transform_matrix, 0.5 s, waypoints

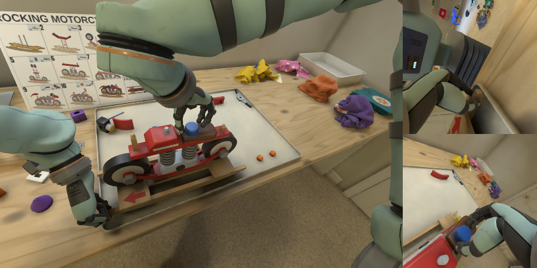R 466 -156 201, 0 -1 -100, 23 -97 1, 37, tips 13 14 104, 19 64 105, 5 65 105. L 415 53 32, -1 -34 -94, 100 -2 0, 1, tips 13 -30 104, 13 -49 105, 5 -38 53. Base. Head -25 31. Camera 237 -38 453, 58 -37 -73, -41 -90 13
right matrix: 0.973 0.232 0.005 0.466 0.232 -0.973 -0.007 -0.156 0.003 0.008 -1.000 0.201; gripper: 0.037; thumb: 0.013 0.014 0.104; index: 0.019 0.064 0.105; middle: 0.005 0.065 0.105
left matrix: 0.016 1.000 -0.007 0.415 0.941 -0.018 -0.339 0.053 -0.339 -0.001 -0.941 0.032; gripper: 0.001; thumb: 0.013 -0.030 0.104; index: 0.013 -0.049 0.105; middle: 0.005 -0.038 0.053
base: 0.000 0.000 0.000
head: -0.442 0.539

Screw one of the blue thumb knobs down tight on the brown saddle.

right matrix: 0.447 0.895 0.007 0.466 0.895 -0.447 -0.004 -0.157 -0.001 0.008 -1.000 0.200; gripper: 0.038
left matrix: 0.017 1.000 -0.007 0.415 0.941 -0.018 -0.338 0.053 -0.338 -0.001 -0.941 0.033; gripper: 0.000; thumb: 0.015 -0.046 0.099; index: 0.016 -0.034 0.098
